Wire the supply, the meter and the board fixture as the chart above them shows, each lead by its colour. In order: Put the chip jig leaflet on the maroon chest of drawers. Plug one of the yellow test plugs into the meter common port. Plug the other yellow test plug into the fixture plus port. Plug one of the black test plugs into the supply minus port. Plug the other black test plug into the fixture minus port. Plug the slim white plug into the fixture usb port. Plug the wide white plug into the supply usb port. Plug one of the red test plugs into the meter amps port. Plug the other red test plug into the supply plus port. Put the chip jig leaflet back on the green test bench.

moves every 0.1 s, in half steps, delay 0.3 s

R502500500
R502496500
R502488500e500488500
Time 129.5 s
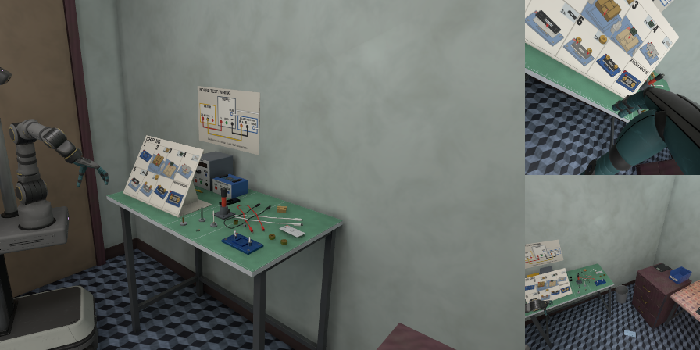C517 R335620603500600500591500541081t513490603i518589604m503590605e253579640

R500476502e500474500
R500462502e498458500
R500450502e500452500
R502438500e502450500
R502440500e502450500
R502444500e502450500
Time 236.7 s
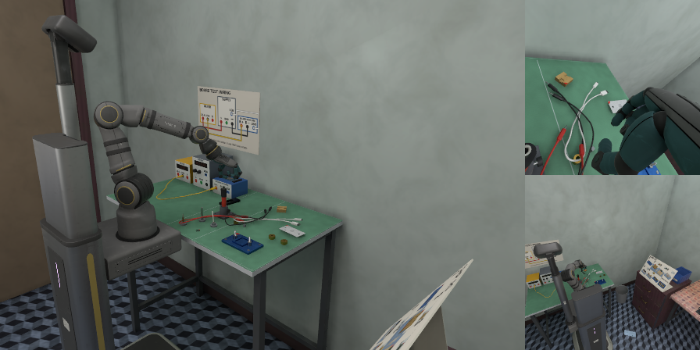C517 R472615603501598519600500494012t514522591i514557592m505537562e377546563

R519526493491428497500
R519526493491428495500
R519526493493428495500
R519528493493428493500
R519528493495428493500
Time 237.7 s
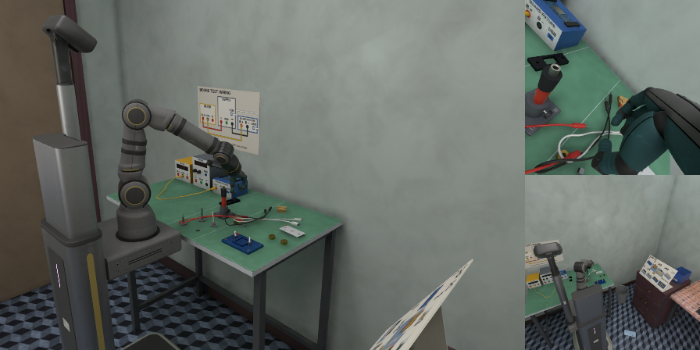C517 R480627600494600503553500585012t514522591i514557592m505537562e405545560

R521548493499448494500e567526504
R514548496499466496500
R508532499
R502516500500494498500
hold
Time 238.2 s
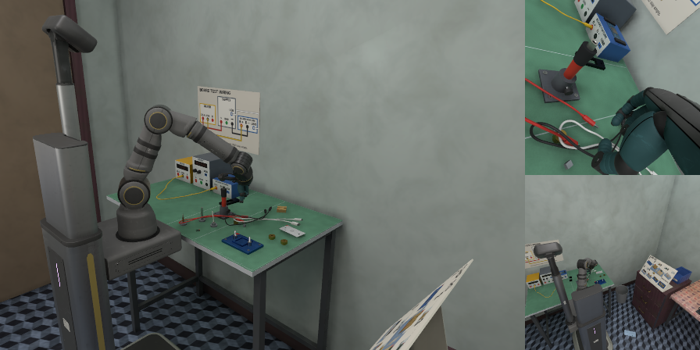C517 R485637598499600500508500600012t514522591i514557592m505537562e420551562

hold
hold
R494526499
R488552500
R486568498
R490564500
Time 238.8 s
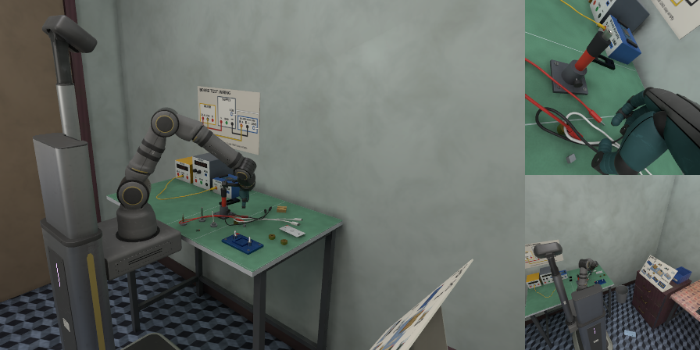C517 R485640598500600500503500600012t514522591i514557592m505537562e422551562

R496550499
R498536500
R500518500
hold
hold
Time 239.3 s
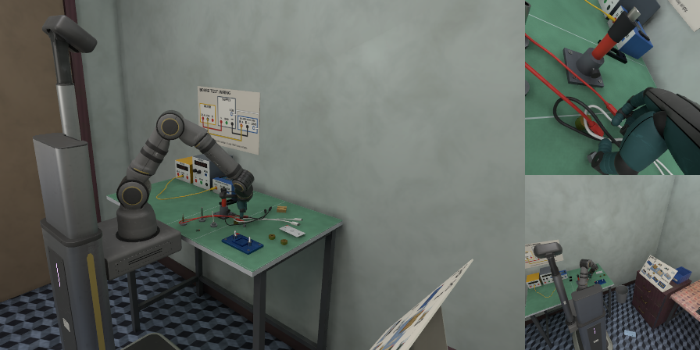C517 R483652597500600500503500600012t514522591i514557592m505537562e427554563

hold
Rt500505500i500495500
hold
Ri501495500
Ri501495500
Rt500501500i501495500
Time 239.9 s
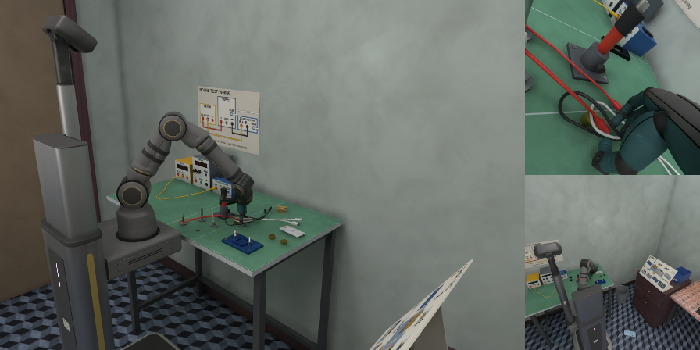C517 R483654597500600500503500600007t514525591i515554592m505537562e428555563

Rt500501500i500495500
Rt500502500i500495500
Rt500503500i500495500
Rt500504499i501495499
Rt500504500
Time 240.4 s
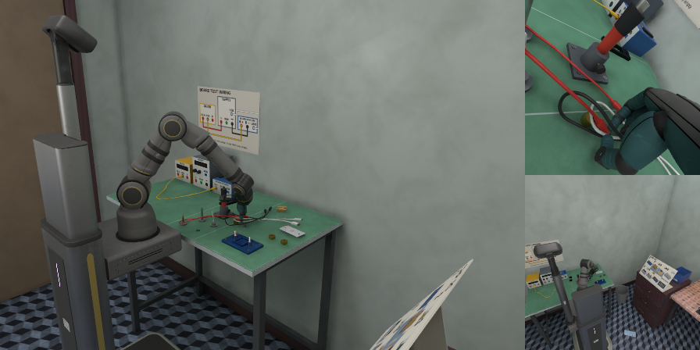C517 R483654597500600500503500600001t515528591i515547592m505537562e428555563

Rt500504500
Rt500504500
R500492500t500505500
R500476500t500501499i500498499
R501454504t500502498i500497498m500500498
R501434508t501505496i501493496m500500497
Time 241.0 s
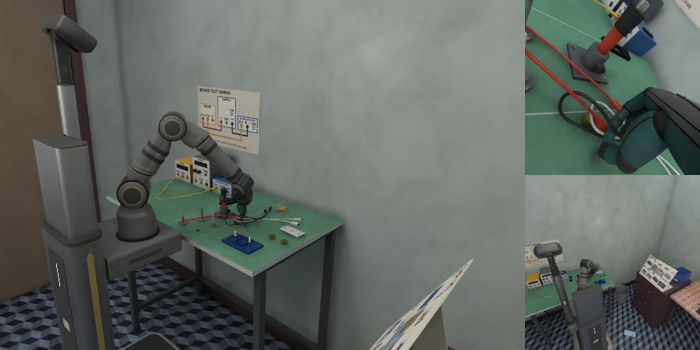C517 R483654597500600500503500600000t514533591i516543592m505537562e428554563

R502424516500502500500t502510494i502490493
R504420524500504500500t502510494i502490493m500500497
R504420530500510502500t502510494
R507420531500516502500m500500497
R511420531500524500500
